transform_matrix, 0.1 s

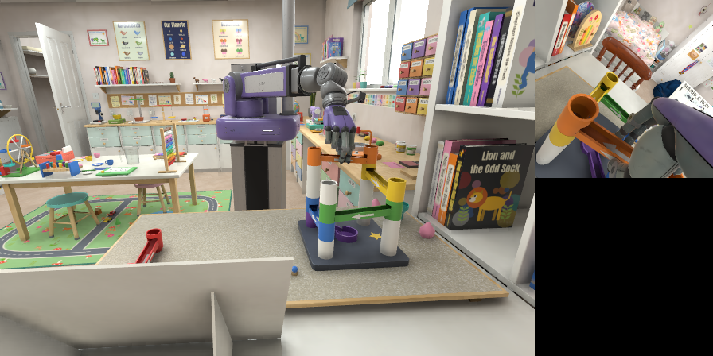R 511 380 243, 0 -2 -100, 98 21 0, 23, tips 15 27 121, 24 65 123, 7 65 122, -8 29 65, -17 31 57. Base. Camera 1247 318 415, -94 -18 -30, -18 98 -2
matrix: -0.213 0.977 0.001 0.511 0.977 0.213 -0.019 0.380 -0.019 -0.004 -1.000 0.243; gripper: 0.023; thumb: 0.015 0.027 0.121; index: 0.024 0.065 0.123; middle: 0.007 0.065 0.122; ring: -0.008 0.029 0.065; little: -0.017 0.031 0.057
base: 0.000 0.000 0.000

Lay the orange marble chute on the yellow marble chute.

matrix: -0.213 0.977 0.000 0.511 0.977 0.213 -0.020 0.380 -0.019 -0.004 -1.000 0.242; gripper: 0.025; thumb: 0.015 0.026 0.121; index: 0.024 0.067 0.123; middle: 0.006 0.068 0.122; ring: -0.008 0.029 0.064; little: -0.016 0.031 0.058
